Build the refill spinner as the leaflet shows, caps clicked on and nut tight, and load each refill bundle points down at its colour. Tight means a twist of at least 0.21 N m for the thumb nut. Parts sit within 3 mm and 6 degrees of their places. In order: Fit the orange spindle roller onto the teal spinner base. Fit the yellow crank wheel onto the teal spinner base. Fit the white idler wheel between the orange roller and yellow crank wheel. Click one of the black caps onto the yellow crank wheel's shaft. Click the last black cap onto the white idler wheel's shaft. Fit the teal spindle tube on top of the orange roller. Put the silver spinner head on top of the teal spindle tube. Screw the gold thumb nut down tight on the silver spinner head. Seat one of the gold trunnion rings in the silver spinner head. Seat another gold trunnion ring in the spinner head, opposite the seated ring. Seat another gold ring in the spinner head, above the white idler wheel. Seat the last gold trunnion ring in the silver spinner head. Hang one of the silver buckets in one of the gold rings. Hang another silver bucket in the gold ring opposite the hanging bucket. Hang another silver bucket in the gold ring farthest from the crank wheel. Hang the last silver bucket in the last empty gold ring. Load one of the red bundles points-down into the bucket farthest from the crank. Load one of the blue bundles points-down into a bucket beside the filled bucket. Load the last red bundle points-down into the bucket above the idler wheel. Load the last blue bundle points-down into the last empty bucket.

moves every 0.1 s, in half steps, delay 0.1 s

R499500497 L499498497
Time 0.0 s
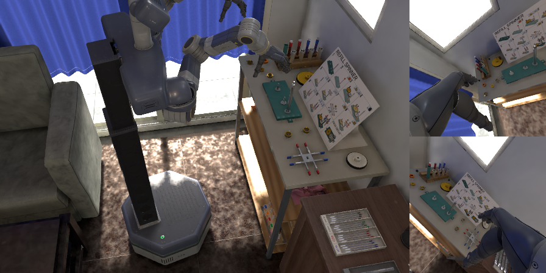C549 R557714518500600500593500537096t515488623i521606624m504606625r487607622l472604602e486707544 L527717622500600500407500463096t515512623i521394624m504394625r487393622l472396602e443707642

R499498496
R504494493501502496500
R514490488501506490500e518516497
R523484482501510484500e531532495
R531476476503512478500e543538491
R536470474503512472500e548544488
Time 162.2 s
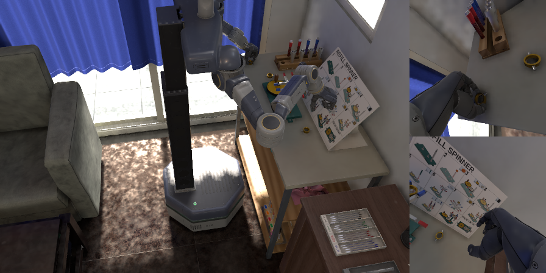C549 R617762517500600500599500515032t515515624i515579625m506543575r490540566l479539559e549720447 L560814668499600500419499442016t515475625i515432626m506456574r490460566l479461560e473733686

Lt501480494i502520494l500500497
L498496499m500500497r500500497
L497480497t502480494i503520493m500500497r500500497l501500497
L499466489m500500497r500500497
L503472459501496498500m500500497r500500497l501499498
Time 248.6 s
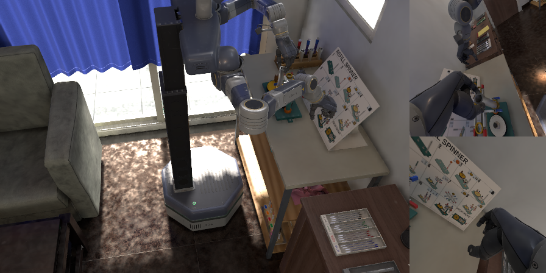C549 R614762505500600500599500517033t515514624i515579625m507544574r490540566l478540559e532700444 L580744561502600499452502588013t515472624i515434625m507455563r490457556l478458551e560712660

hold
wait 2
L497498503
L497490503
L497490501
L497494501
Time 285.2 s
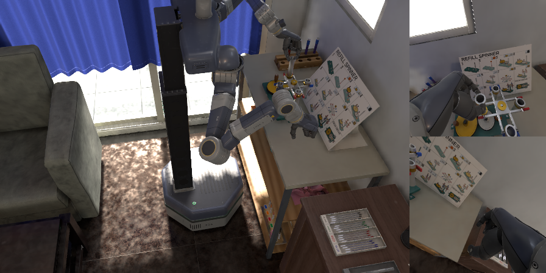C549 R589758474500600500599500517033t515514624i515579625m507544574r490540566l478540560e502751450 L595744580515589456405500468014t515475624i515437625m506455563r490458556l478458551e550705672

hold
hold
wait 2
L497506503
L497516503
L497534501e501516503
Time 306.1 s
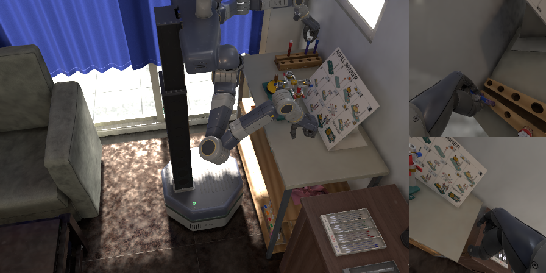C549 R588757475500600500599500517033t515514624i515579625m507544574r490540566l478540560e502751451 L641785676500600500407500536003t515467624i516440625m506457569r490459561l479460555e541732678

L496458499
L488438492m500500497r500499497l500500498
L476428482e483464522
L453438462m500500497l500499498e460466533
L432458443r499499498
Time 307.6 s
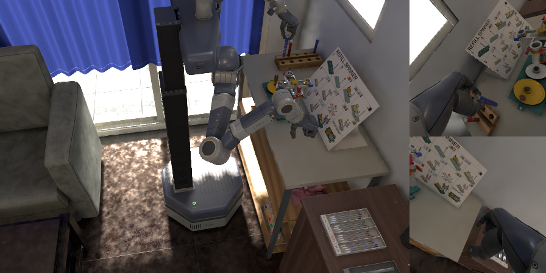C549 R588757475500600500599500517033t515514624i515579625m507544574r490540566l478540560e503751450 L597753634501600501407500536004t515466624i516440625m506455563r490458556l478458551e512714693

L455468412e530458491
L460468407e547460484
L467468405498500499500e566484477
L474468403e589502464
L481468402e600496450
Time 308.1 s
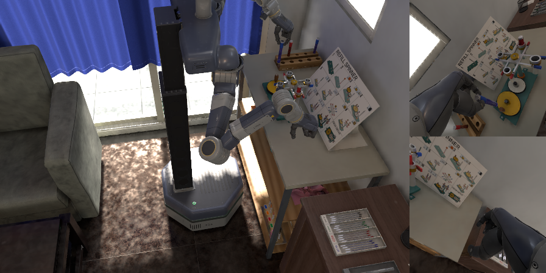C549 R588757475500600500599500517033t515514624i515579625m507544574r490540566l478540560e502751450 L586744609501600500407501536004t515466624i516440625m506455563r490458556l478458551e523705689

L485468403
L485468403
L484468400
L486468401501502498500
L487468403e569474404
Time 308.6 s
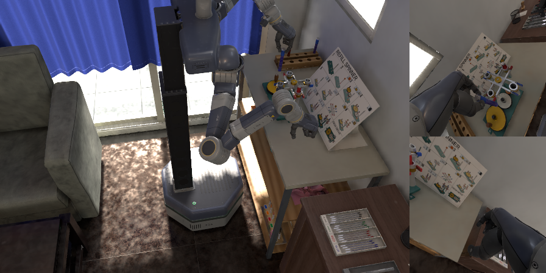C549 R588758475500600500599500517033t515514624i515579625m507544574r490540566l478540560e502751450 L583735581501600500407501536004t515466624i516440625m506455563r490458556l478458551e548697671

L487470410e562490406
L488478420e553508412
L491500449e535518442
L494520479e516516478
L497516497
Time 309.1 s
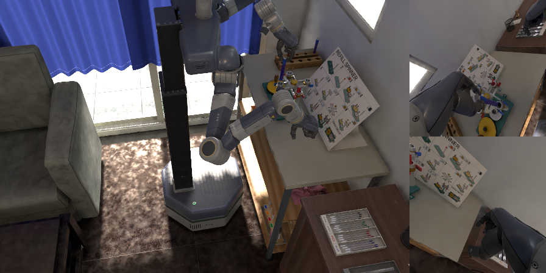C549 R589758474500600500599500517033t515514624i515579625m507544574r490540566l478540560e502751450 L581732560501600501407501536004t515466624i516440625m506455563r490458556l478458551e563695648

L496506501
hold
hold
hold
hold
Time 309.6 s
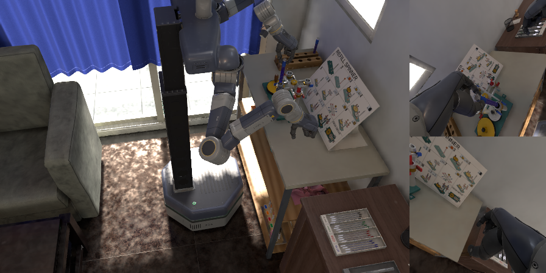C549 R588758474500600500599500517033t515514624i515579625m507544574r490540566l478540560e502751450 L580733560502600501407501537004t515466624i516440625m506455563r490458556l478458551e564696647

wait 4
L497500503
hold
hold
hold
L497502503500498500500
L497504503
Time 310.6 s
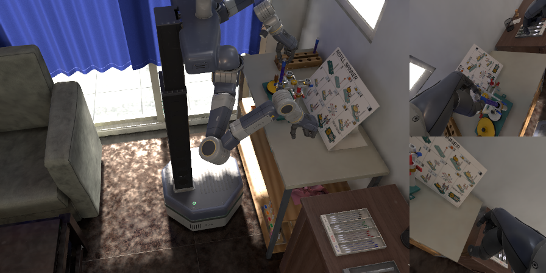C549 R588758474500600500599500517033t515514624i515579625m507544574r490540566l478540560e502751450 L580734560501600501407501537004t515466624i516440625m506455563r490458556l478458551e564696647

L497506503
L497508501
L497508501
L497508501
hold
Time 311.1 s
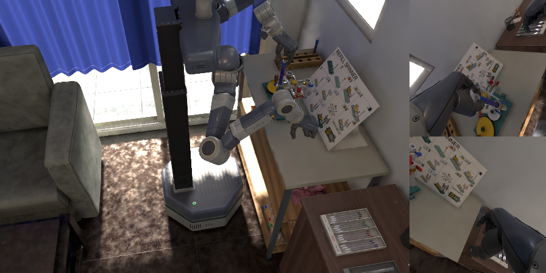C549 R589758474500600500599500517033t515514624i515579625m507544574r490540566l478540560e502751450 L580736560501600501407501536004t515466624i516440625m506455563r490458556l478458551e564697647

hold
hold
L497506503
L497516503
L497528501
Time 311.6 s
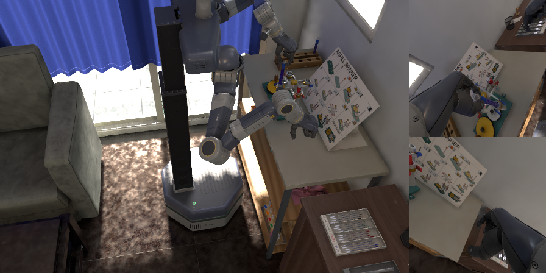C549 R588758474500600500599500517033t515514624i515579625m507544574r490540566l478540560e502751450 L580737560501600501407501536004t515466624i516440625m506455563r490458556l478458551e564697648

L499538502
L497548501e503520503
L497554501e503520503
L497556501e504524501
L497554503
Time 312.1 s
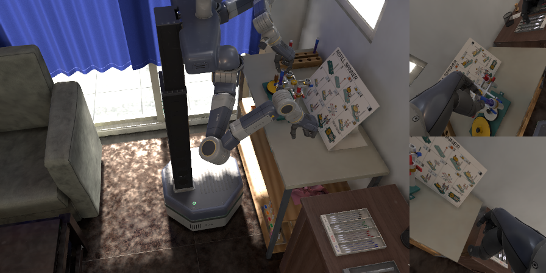C549 R589758474500600500599500517033t515514624i515579625m507544574r490540566l478540560e502751450 L581747560501600501407501536004t515466624i516440625m506455563r490458556l478458551e565703648

L497544503
L497532501
L497516501
hold
hold
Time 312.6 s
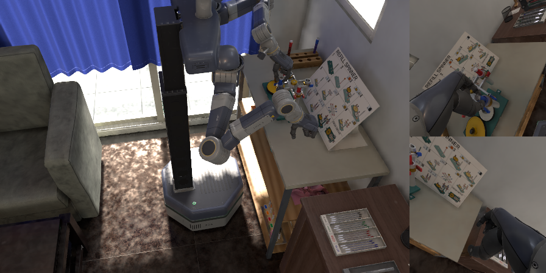C549 R589758474500600500599500517033t515514624i515579625m507544574r490540566l478540560e502751450 L581759560501600501407501536004t515466624i516440625m506455563r490458556l478458551e566708648

Lt501494498i500505498
Lt499500500i500501500
Lt500502500i500499500
Lt500503500i500498500
L497500501t500504500i500496500
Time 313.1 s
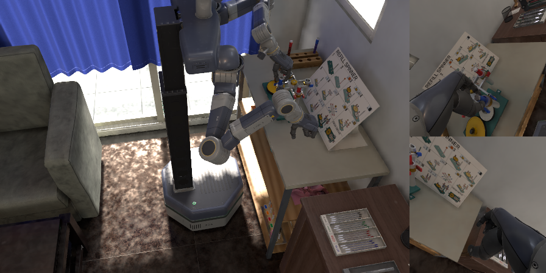C549 R589758474500600500599500517033t515514624i515579625m507544574r490540566l478540560e502751450 L581759560501600501407501536006t515468624i516439625m507455563r490458556l478458551e566708648

Lt500508500i500492500m500500502r500501502l500501501
Lt500508500i500492500m500501505r501503503l501503503
Lm500501504r500501506l501502505
Li499497500m500501507r500501504l501501503
Lm500500506r500500503l500500502
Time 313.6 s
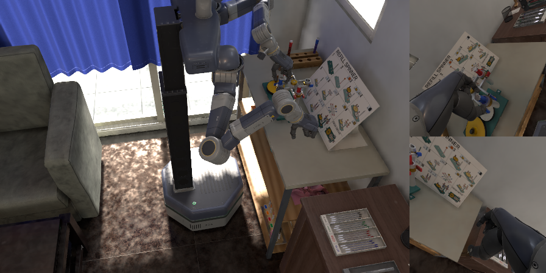C549 R588758474500600500599500517033t515514624i515579625m507544574r490540566l478540560e502751450 L581759560501600501407501536019t515477624i516430625m506456568r490460561l479461555e566708648

Lm500500505r500500502l500499503
Lr500500502
L497496501r500500502l500500503
L497494501m500500501r500500502
L497486503r500500502
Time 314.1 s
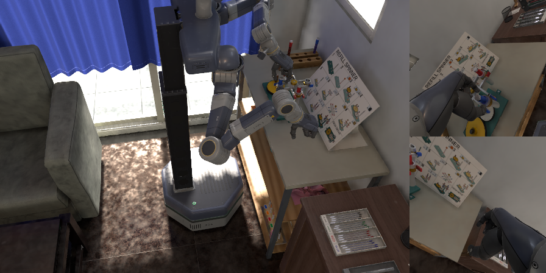C549 R589758474500600500599500517033t515514624i515579625m507544574r490540566l478540560e502751450 L581759560501600501407501536020t515478624i515429625m507457573r490460564l478461559e566708648

L497470503l501500501
L502460513r500500501e491476508
L510462535502498501500
L516478562
L522504583500498500500
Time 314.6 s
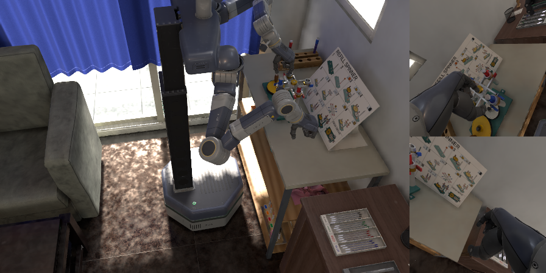C549 R588758474500600501599500517033t515514624i515579625m507544574r490540566l478540560e502751450 L582752564501600501406501535020t515478624i515429625m507457574r490460566l479461560e564704652

L525520592498496499500e445526587
L526524595498496499500e436522582
L527524593500496500500
L525524592500496500500
L527524593500496500500
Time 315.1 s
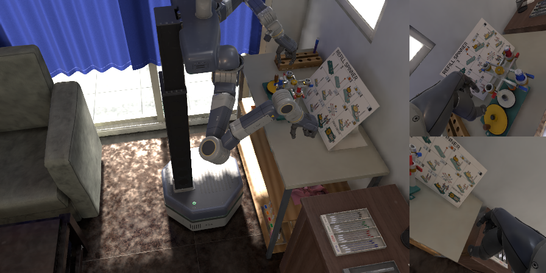C549 R588757475500600500599500517033t515514624i515579625m507544574r490540566l478540560e502751450 L590757591501600501405501532020t515478624i515429625m507457574r490460566l479461560e548711674

L526524595500494500500e429522551
L526524595500494500500e430518542
L527524593500496500500e435520534
L525524592500496500500
L525524592500494500500
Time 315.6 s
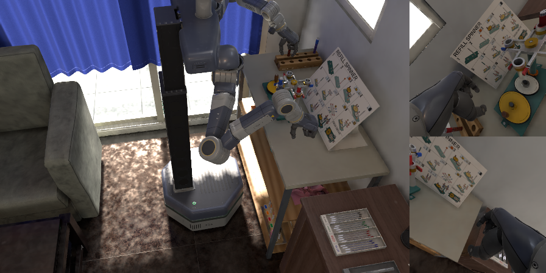C549 R588757475500600500599500517033t515514624i515579625m507544574r490540566l478540560e502751450 L598764617501600501404500528020t515478624i515429625m507457574r490460566l479461560e528718687

L527522593
L527522593500496500500e461516511
L527524593500494500500e465510510
L527524593
L527522593500496500500
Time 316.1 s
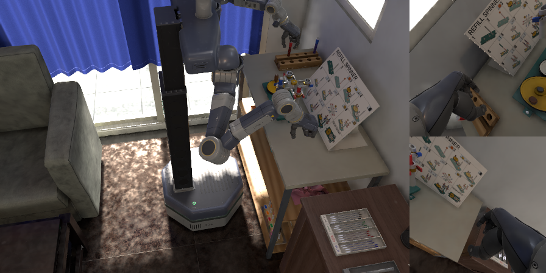C549 R588758475500600500599500517033t515514624i515579625m507544574r490540566l478540560e502751450 L606771643500600500403500523020t515478624i515429625m507457574r490460566l479461560e515723692

L527522593
L524522588503496499500e492514499
L522520581503496499500e498506499
L517516566500496500500
L512512548
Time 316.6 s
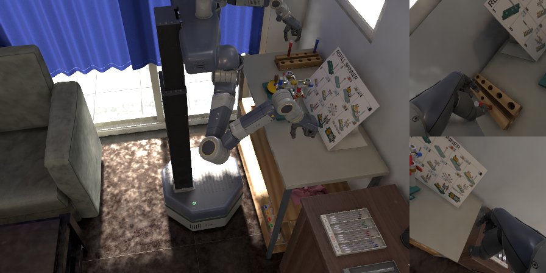C549 R588758475500600500599500517033t515514624i515579625m507544574r490540566l478540560e502751450 L613777667500600500402500520020t515478624i515429625m507457574r490460566l479461560e512727692

L507506530
L503502511
hold
hold
hold
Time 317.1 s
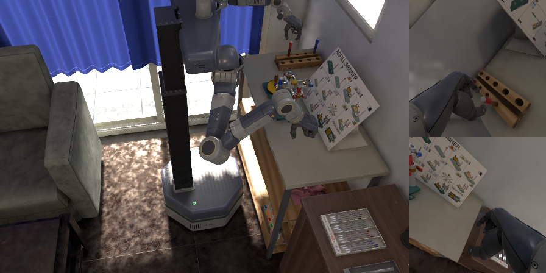C549 R588757475500600500599500517033t515514624i515579625m507544574r490540566l478540560e502751450 L615778672500600500402500519020t515478624i515429625m507457574r490460566l479461560e513729691

hold
hold
hold
L499498497
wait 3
L498516499t500495500i500505500
L501532498
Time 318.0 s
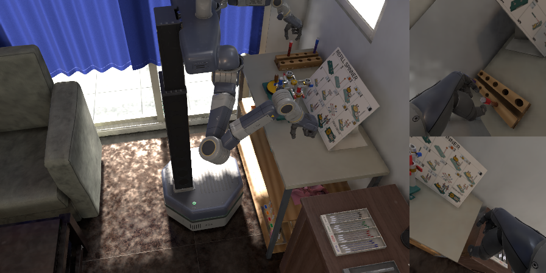C549 R588757475500600500599500517033t515514624i515579625m507544574r490540566l478540560e502751450 L615778672500600500402500519020t515478624i515429625m507457574r490460566l479461560e513729691

L501532498t500495500i500505500
L498522499t500496500i501505500
Lt500496500i501505500
L498502499t499496500i500505500
Lt500496500i500505500
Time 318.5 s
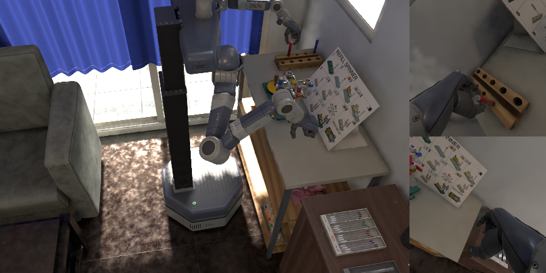C549 R589757475500600500599500517033t515514624i515579625m507544574r490540566l478540560e502751450 L615785672500600500402500519009t515471624i516436626m507457574r490460566l479461560e513733690

L498498499t500496500i500505500
Lt500498500
Lt501496499i501505499l500500499
Lt501492497i502508497m500500497r500500498l500500498
Lt501488496i502511496r500500497l500500497
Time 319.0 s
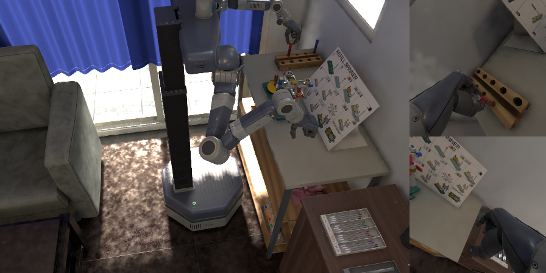C549 R588757475500600500599500517033t515514624i515579625m507544574r490540566l478540560e502751450 L615785671500600500402500519005t515468625i516440626m507457574r490460566l479461560e513733690

L498496499m500500497r500500497
L498480499t501488497i501511496m500500497r500500497l501499497e501486503
L498460499m500500497r500500497e501478504
L496440492m500500497r500500497l501499498e500468506
L492428479m500500497r500500497l500500498e502460507
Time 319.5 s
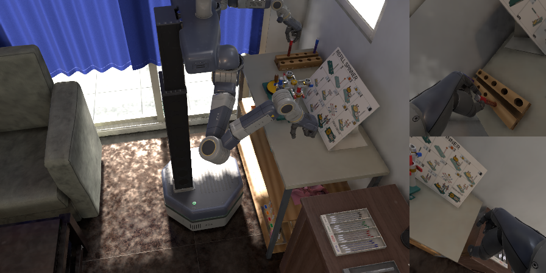C549 R589757475500600500599500517033t515514624i515579625m507544574r490540566l478540560e502751450 L615781672500600500402500519003t515467624i516441625m507457569r490460561l479460555e513731691

L487434450e503462505
L483446423m500500497r500499497l500500498e508464502
L478454411e513470500
L477458409m500500497l500499498e515470499
L479458409e525466495
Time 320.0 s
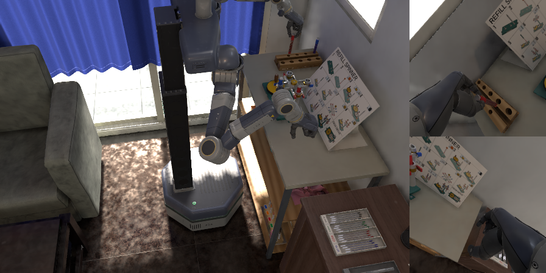C549 R588757475500600500599500517033t515514624i515579625m507544574r490540566l478540560e502751450 L612766659500600501402500519003t515467624i516441625m507456566r490460558l479460553e514721692

L478458411m500499498r499499499e530464491
L479458409e532464491
L479456409e540464486
L479456409r500498499e543462482
L478458411500502500500e548460475
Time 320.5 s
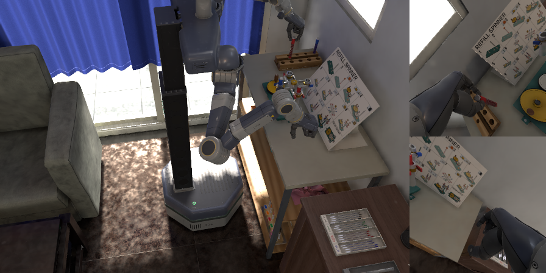C549 R588757475500600500599500517033t515514624i515579625m507544574r490540566l478540560e502751450 L606753631500600501402500519004t515467624i516441625m507455563r490458556l478459551e523710689

L476458410e552462470
L476458410e560478465
L478458411e567488456
L478458411
L478458411
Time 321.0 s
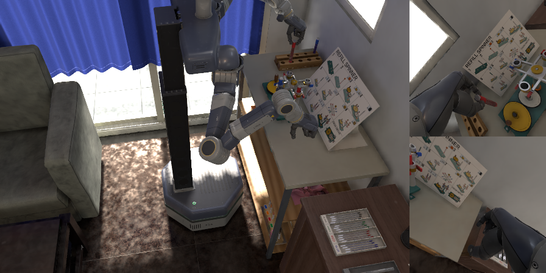C549 R588758475500600500599500517033t515514624i515579625m507544574r490540566l478540560e502751450 L600741605500600501402500520004t515467624i516441625m507455563r490457556l478459551e539702680

L478458411
L478460417
L481470429
L487494456e534506460
L493516481e523524482
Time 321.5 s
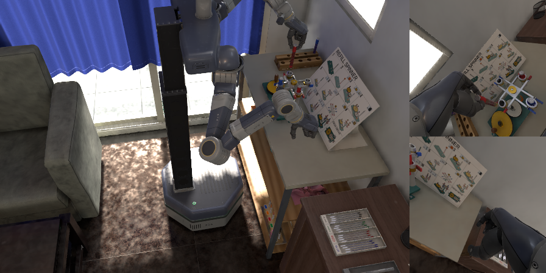C549 R588758474500600500599500517033t515514624i515579625m507544574r490540566l478540560e502751450 L595731582500600501402500520004t515467624i516441625m507455563r490457556l478459551e553693663

L497516497499500497500e510520495
L496506501e503506499
L496502501
hold
hold
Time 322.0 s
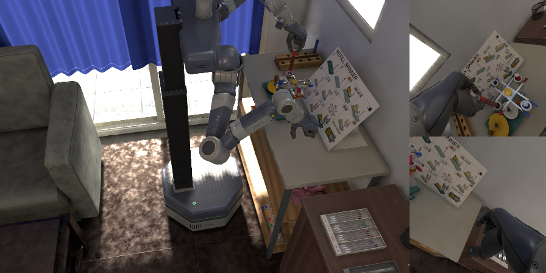C549 R589757475500600500599500517033t515514624i515579625m507544574r490540566l478540560e502751450 L595733579501600501402501520004t515467624i516441625m507455563r490457556l478459551e556696661

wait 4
L497498503
hold
hold
hold
L496502505499500502500
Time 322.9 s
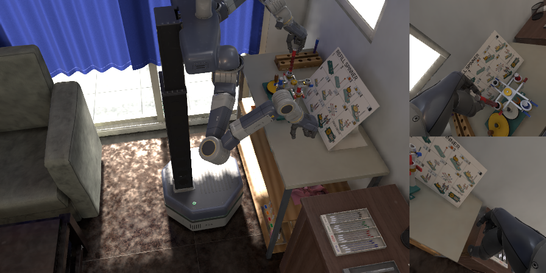C549 R588758474500600500599500517033t515514624i515579625m507544574r490540566l478540560e502751450 L595734579501600501402501520004t515467624i516441625m507455563r490457556l478459551e556696661

L496504505
L497506503497498501500
L497508503
L497508503500500500500
L497508501
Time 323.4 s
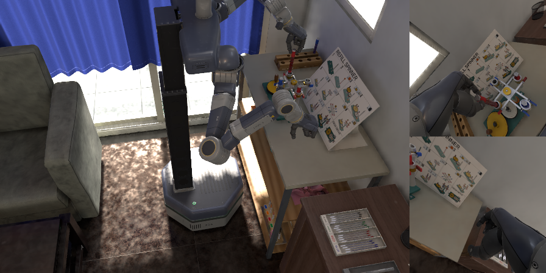C549 R589758474500600500599500517033t515514624i515579625m507544574r490540566l478540560e502751450 L594735580500600500402500519004t515467624i516441625m507455563r490457556l478459551e556697662

L497504501
hold
hold
L497506501
L497516501
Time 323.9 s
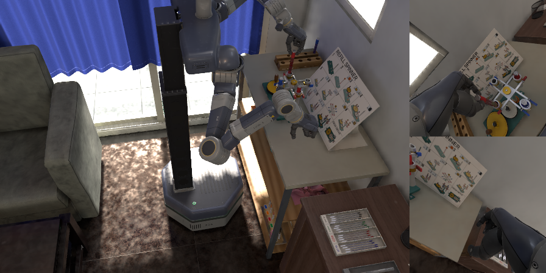C549 R589758474500600500599500517033t515514624i515579625m507544574r490540566l478540560e502751450 L595736580500600500402500519004t515467624i516441625m507455563r490457556l478459551e556698662

L497528501
L497538501
L497548501e501518503
L497554501
L497556501
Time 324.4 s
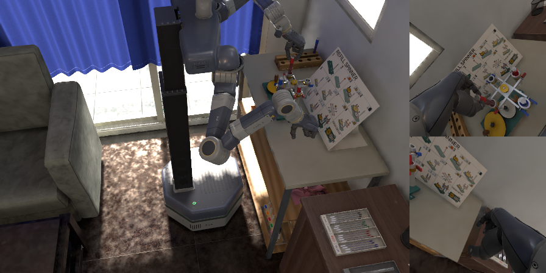C549 R589758474500600500599500517033t515514624i515579625m507544574r490540566l478540560e502751450 L595746579500600500402500519004t515467624i516441625m507455563r490457556l478459551e557702663

L498554499
L498544499
L497532501
L497516501e500502500
hold
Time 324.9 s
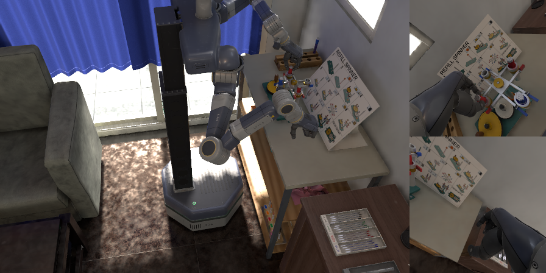C549 R589758474500600500599500517033t515514624i515579625m507544574r490540566l478540560e502751450 L595758579500600500402500519004t515467624i516441625m507455563r490457556l478459551e558709663

hold
hold
Lt501491497i502508497
Lt500497499i500503499
Lt500501500i500499500
Lt500502500i499498500
